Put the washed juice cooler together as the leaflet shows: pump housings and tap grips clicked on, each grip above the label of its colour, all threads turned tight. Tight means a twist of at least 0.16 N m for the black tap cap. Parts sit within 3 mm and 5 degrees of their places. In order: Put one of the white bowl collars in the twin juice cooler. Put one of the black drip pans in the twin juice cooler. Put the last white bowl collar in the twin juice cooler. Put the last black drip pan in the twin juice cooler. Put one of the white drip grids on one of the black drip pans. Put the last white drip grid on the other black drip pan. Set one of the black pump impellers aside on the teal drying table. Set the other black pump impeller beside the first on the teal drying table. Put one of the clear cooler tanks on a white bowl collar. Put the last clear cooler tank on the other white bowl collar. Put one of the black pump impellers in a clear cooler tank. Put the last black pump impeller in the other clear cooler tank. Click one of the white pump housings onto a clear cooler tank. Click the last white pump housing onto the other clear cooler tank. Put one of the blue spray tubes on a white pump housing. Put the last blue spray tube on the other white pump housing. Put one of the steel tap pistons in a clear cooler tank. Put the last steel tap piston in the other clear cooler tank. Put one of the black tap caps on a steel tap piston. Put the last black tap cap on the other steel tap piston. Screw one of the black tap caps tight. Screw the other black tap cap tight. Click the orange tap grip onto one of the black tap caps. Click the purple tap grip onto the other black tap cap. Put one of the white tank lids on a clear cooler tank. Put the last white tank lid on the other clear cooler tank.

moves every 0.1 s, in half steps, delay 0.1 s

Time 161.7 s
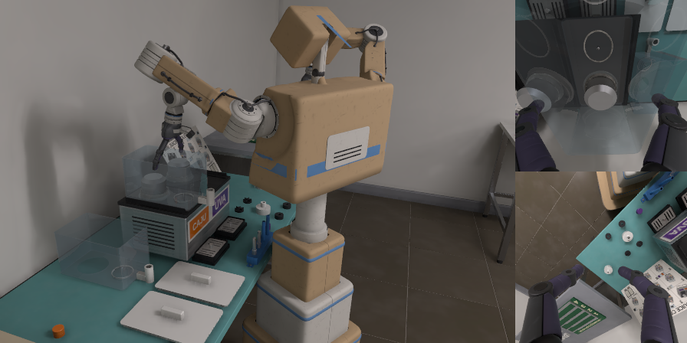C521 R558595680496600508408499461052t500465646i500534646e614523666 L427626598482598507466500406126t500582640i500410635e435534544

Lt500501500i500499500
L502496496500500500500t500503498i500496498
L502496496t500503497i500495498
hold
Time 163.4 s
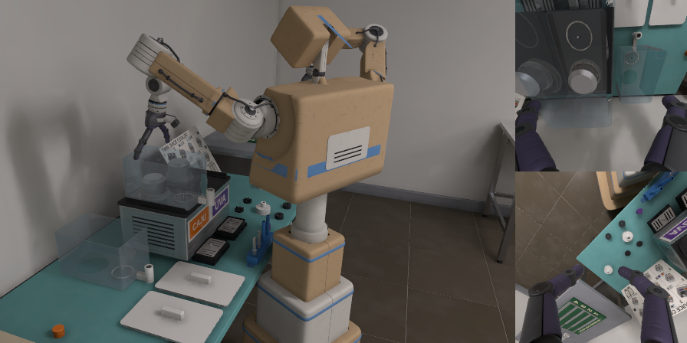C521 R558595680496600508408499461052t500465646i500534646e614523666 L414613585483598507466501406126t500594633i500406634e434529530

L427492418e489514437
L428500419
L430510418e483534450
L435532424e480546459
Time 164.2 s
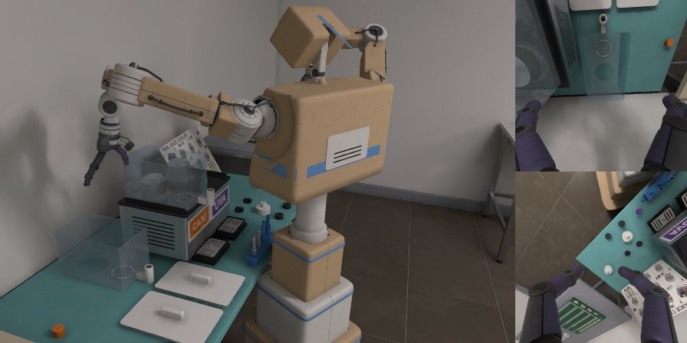C521 R558595680496600508408499461052t500465646i500534646e614523666 L387627556484599506466500406126t500594633i500406634e427544508

L480604501e481570518
L480606501e485568522
L480598498e489562522
L486580498e494548525
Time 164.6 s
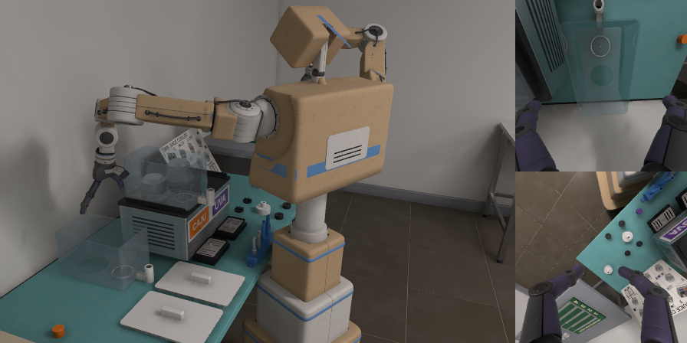C521 R558595680496600508408499461052t500465646i500534646e614523666 L382650555484599505466499406126t500594633i500406634e423558511

L494562499
L501534502
L504510502
L504498502
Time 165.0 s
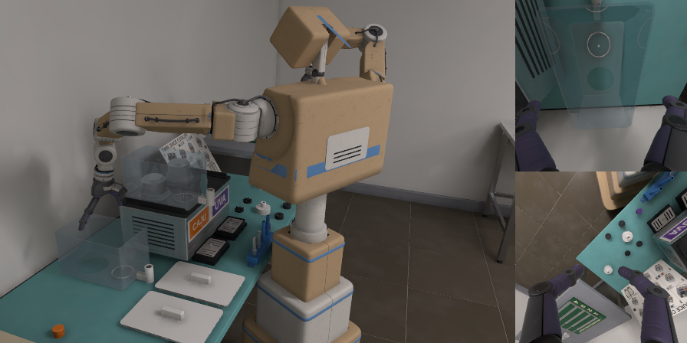C521 R558595680496600508408499461052t500465646i500534646e614523666 L380661555483598505466499406126t500594633i500406634e422565514

hold
L503500500
L504520502502500499500
L504540502
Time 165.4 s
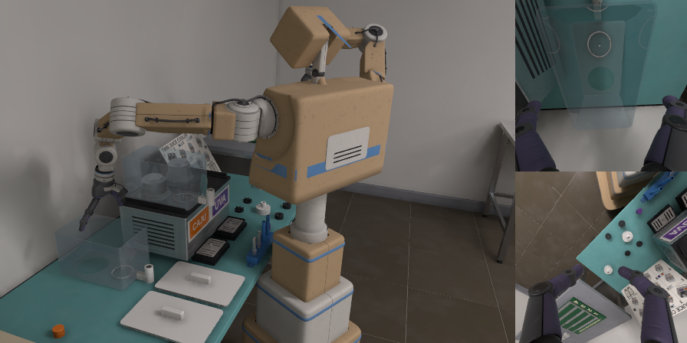C521 R558595680496600508408499461052t500465646i500534646e614523666 L380662555483598506466500406126t500594633i500406634e422566514

L504548502
L504544499
L503542498
L503538498
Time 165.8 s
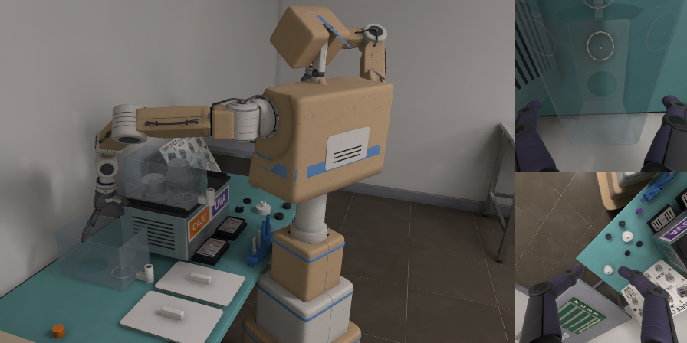C521 R558595680496600508408500461052t500465646i500534646e614523666 L380673555484599506466500406126t500594633i500406634e422571517

L503522500
hold
L504498499500498500500
L503496498
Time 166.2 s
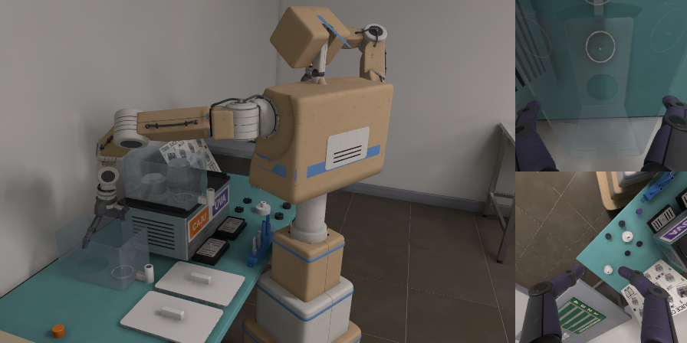C521 R558595680496600508408499461052t500465646i500534646e614523666 L380677555484599506466500406126t500594633i500406634e422575519

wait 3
L503496500
hold
hold
L503496500
hold
hold
Lt500493505i500505503
hold
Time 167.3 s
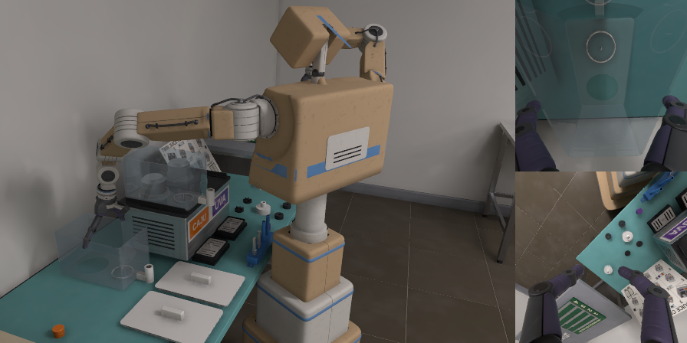C521 R558595680496600508408500461052t500465646i500534646e614523666 L380677555484599506467500406126t500594633i500406634e422575519

Lt500493505i500505503
Lt500499500i500505504
Lt500494503i500506503
Lt500482508i500525510
Lt500469512i500543512
Lt500465512i500550511
Li500548511
hold
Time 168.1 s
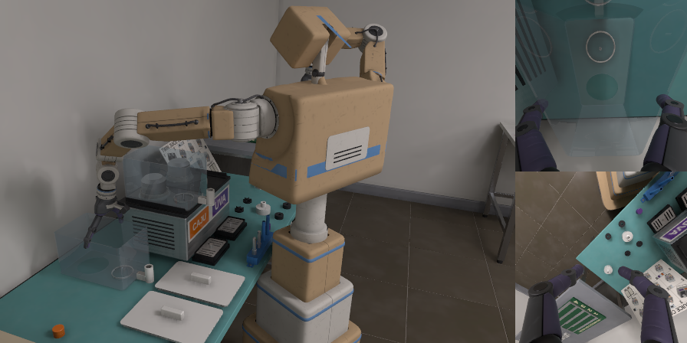C521 R558595680496600508408499461052t500465646i500534646e614523666 L380677555484599506467500406126t500587637i500415638e422575519

hold
L506476501
L506452501
L500438500
L502430499
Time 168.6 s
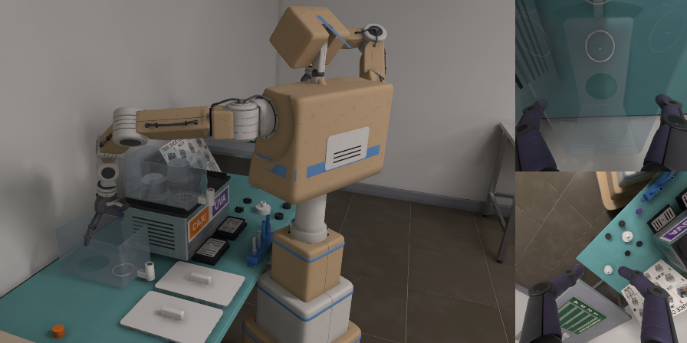C521 R558595680496600508408500461052t500465646i500534646e614523666 L380673555484599506467500406126t500587638i500414638e422572517

L506424501e498458488
L506420501
L506416501
L507414499
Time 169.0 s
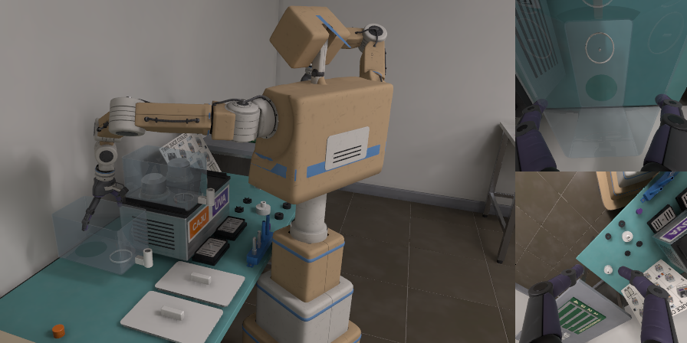C521 R558595680496600508408500461052t500465646i500534646e614523666 L380659555484598506467500406126t500587638i500414638e422564513

L509416498
L512414498
L513412500
L513416500
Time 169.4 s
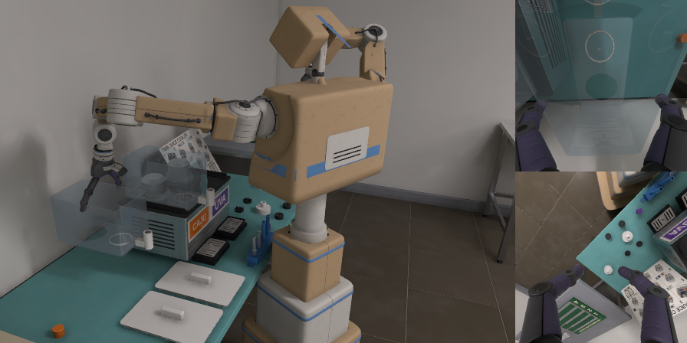C521 R558595680496600508408500461052t500465646i500534646e614523666 L381642555484598506467501406126t500587638i500414638e423557509

L514414502e508460504
L516416500e511452507
L516414500e512450508
L517416502e514448512
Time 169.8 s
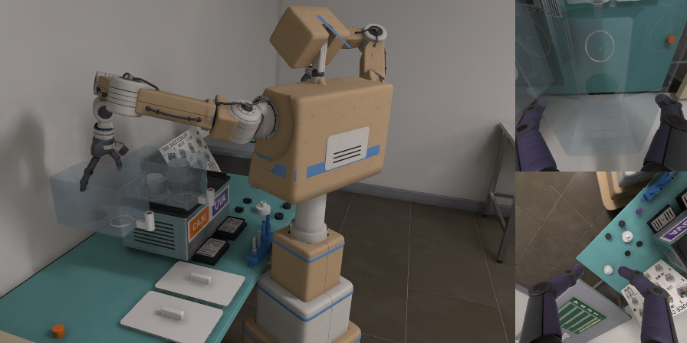C521 R558595680496600508408500461052t500465646i500534646e614523666 L384625555484598506467501406126t500587638i500414638e425549507

L517416505e520442515
L518414506e522442518
L519416508e523442523
L521416514e527440527
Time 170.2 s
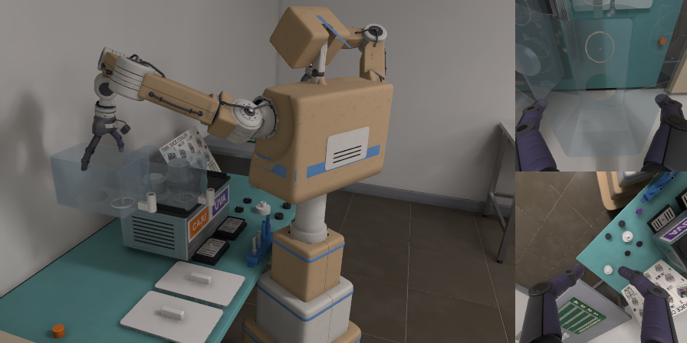C521 R558595680496600508408500461052t500465646i500534646e614523666 L386609556484598506467501406126t500587638i500414638e429538508

L523418520500502500500e531440532
L526424523500504500500e533444535
L531428529500506500500e533450538
L537432534500508500500e533454538
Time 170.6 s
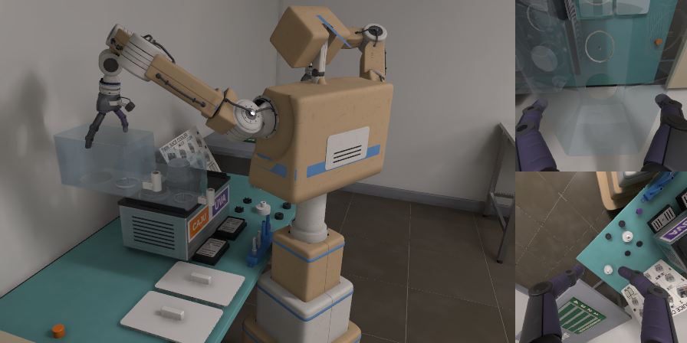C521 R558595680496600508408500461052t500465646i500534646e614523666 L391593560484598507466501406126t500587638i500414638e435526513

L544440536500508500500e531460536
L550448540500508500500e530466535
L556454542500510500500e530470535
L559460542500508500500e529472530
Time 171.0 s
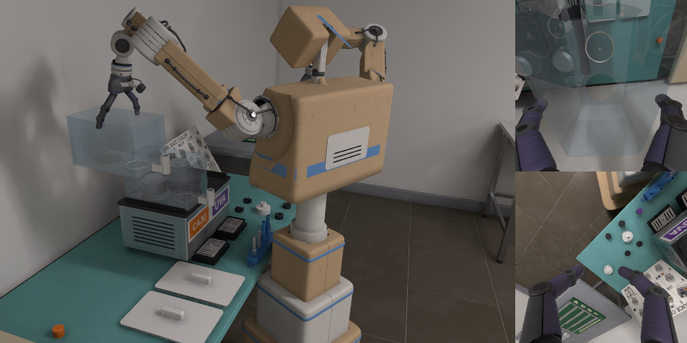C521 R558595680496600508408500461052t500465646i500534646e614523666 L399581568484598508460501408126t500587638i500414638e442517519

L562464540500508500500e534470527
L565468540e536472525
L568474538500504497500e530480525
L568476538e530480525
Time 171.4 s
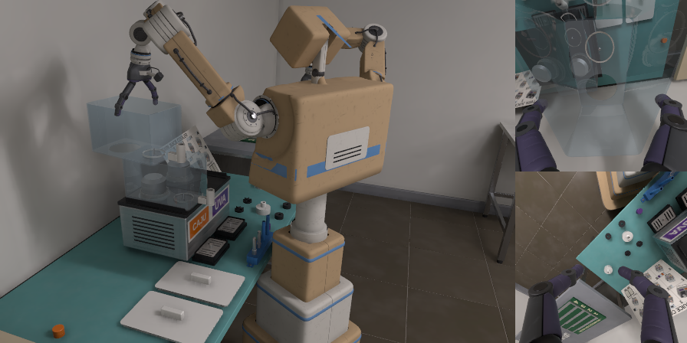C521 R558595680496600508408500461052t500465646i500534646e614523666 L411574577484598508455500410126t500587638i500414638e449511523

L569478535e533478522
L570480534e530482522
L571484531e525488521
L571488531e521492524
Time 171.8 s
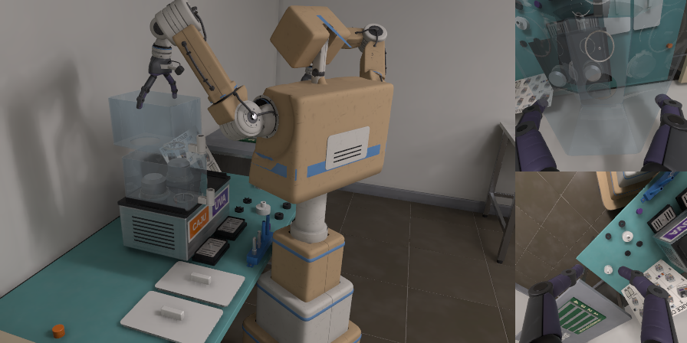C521 R558595680496600508408500461052t500465646i500534646e614523666 L426570585485598508455500411126t500587638i500414638e455506527

L573490531e521492524
L574494528e526490523
L574500528e529488520
L571508525e520494522
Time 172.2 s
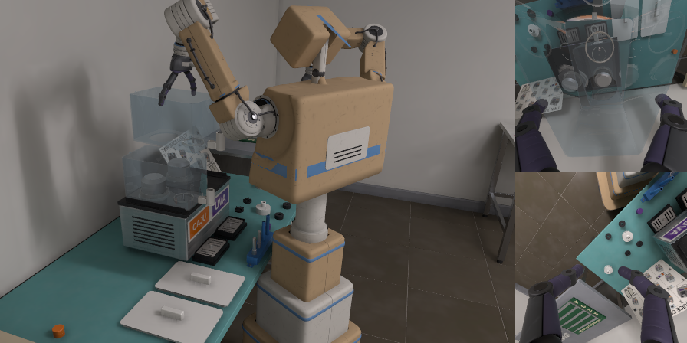C521 R558595680496600508408499461052t500465646i500534646e614523666 L441569593485598508455500411126t500587638i500414638e461504531

L559520520e503502520
L543528512e494508518
L522518505
L507502499
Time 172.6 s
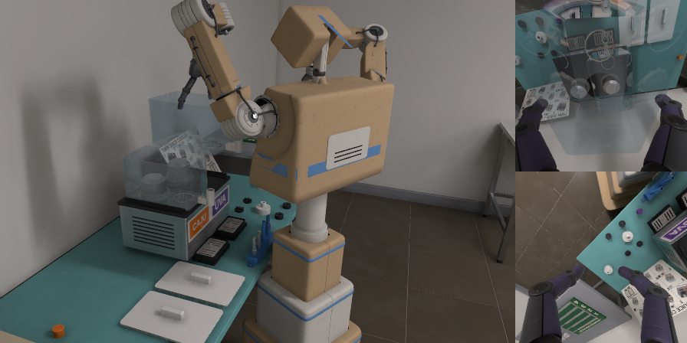C521 R558595680496600508408499461052t500465646i500534646e614523666 L454574598485598508455500411126t500587638i500414638e463504535

hold
L501494494
hold
hold
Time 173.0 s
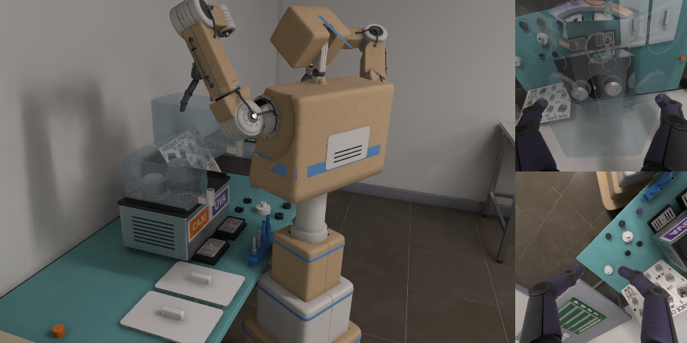C521 R558595680496600508408499461052t500465646i500534646e614523666 L455575598485599508455501411126t500587638i500414638e462504535

L499496496
hold
hold
hold
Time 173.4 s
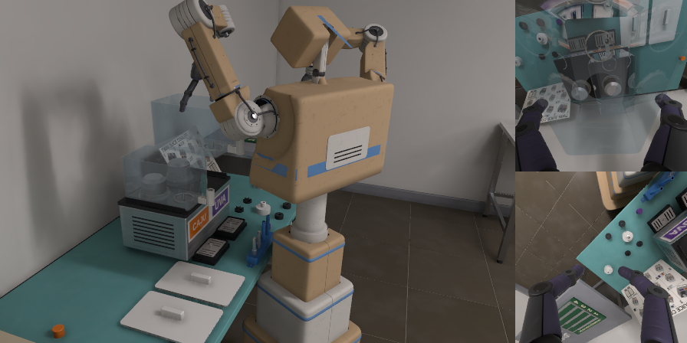C521 R558595680496600508408499461052t500465646i500534646e614523666 L454576598485599508454501411126t500587638i500414638e462505535

B501498501
B503491505
B507481509
B512472513
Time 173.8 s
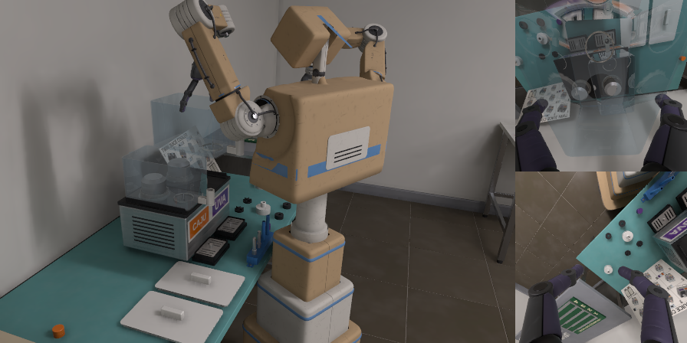C521 R558595681496600508408500460052t500465646i500534646e614523668 L455576598485599509455501411126t500587638i500414638e463505536

B516463518
B519455522
B522448524
B525443527
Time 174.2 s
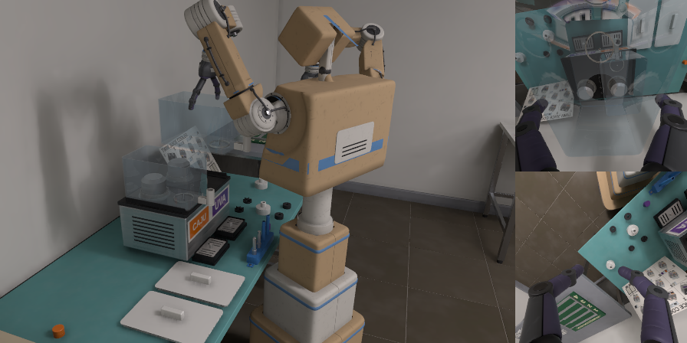C521 R559595696496600508410499456052t500465646i500534646e616523686 L460576609485599508460501409126t500587638i500414638e471505547

B526440529
B527439529
L502494496 B527438529
B526440528
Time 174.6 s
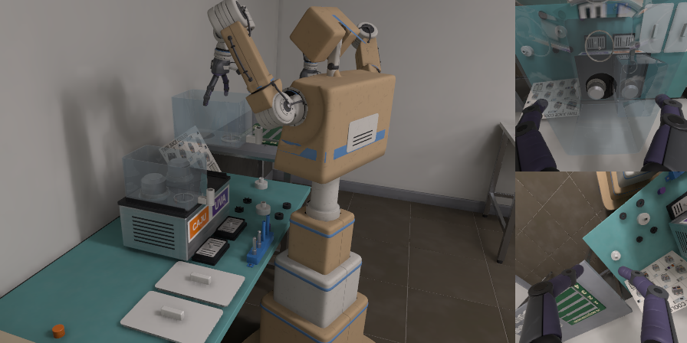C521 R560595722495600507414499448052t500465646i500534646e617523716 L469576626484599506468501405126t500587638i500414638e485505565

B525442527
B523447525
B519455522
B516463518
